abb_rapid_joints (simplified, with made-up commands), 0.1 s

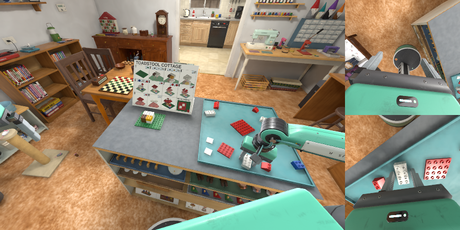R joints 98 96 -116 138 -105 78 -89, 326 -410 25, 1 0 -100, 73 68 1, 46. L joints 110 77 -86 124 108 -107 73, 416 379 265, -1 0 -100, 39 -92 0, 110. Torso joints 623. Base. Camera 134 -18 560, 71 -16 -68, -22 -98 0
T_ROB_R: MoveAbsJ [98.1,95.5,-116.3,138.4,-104.6,78.2,-88.5], v10, fine, tool0;
T_ROB_R: g_MoveTo 45.5;
T_ROB_L: MoveAbsJ [110.1,77.0,-86.1,124.1,107.5,-106.9,72.7], v10, fine, tool0;
T_ROB_L: g_MoveTo 110.0;
Set_torso [623.4];
Set_base [0.0,0.0,0.0];

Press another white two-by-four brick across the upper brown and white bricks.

T_ROB_R: MoveAbsJ [98.2,95.5,-116.3,138.5,-104.5,78.3,-88.5], v10, fine, tool0;
T_ROB_R: g_MoveTo 5.5;
